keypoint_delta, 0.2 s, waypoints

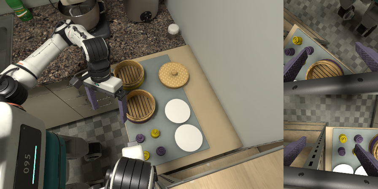R -24 555 -15, 0 100 0, -18 0 98, 128. L -145 600 198, -1 91 -41, -87 20 45, 128. Camera 754, -3 91 41, 100 3 0

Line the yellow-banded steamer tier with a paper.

R500500500500500500500500500 L497500471500502542488520516
